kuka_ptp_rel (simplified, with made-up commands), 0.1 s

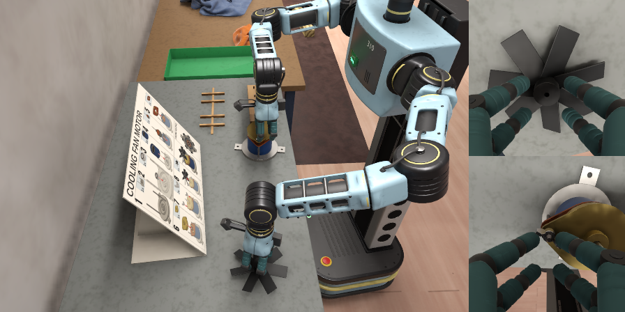R joints 83 7 -84 91 -97 95 -2, 413 56 111, 0 0 -100, -9 -100 0, 14, tips 19 -14 131, 19 16 131, -19 14 131, -19 -14 130. L joints 97 63 -113 79 -84 74 -105, 511 425 43, 0 0 -100, -49 -87 0, 32, tips 19 24 131, 19 -24 131, -19 -24 131, -19 24 131. Torso joints 712. Base. Camera 623 884 866, -10 -70 -70, -99 17 -3

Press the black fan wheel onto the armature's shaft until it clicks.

R: PTP_REL {A1 1.29, A2 1.02, A3 1.27, A4 0.16, A5 1.33, A6 1.35, A7 -0.78}
R: GRIP(0.0)
R: SET_thumb({thumb_x 0.4, thumb_y -1.6, thumb_z 0.9})
R: SET_index({index_x 0.0, index_y 2.5, index_z 0.9})
R: SET_middle({middle_x 0.0, middle_y 2.0, middle_z 0.8})
R: SET_ring({ring_x 0.0, ring_y -2.4, ring_z 0.9})
L: PTP_REL {A1 -0.17, A2 0.05, A3 0.00, A4 0.08, A5 -0.10, A6 -0.17, A7 0.06}
L: GRIP(20.3)
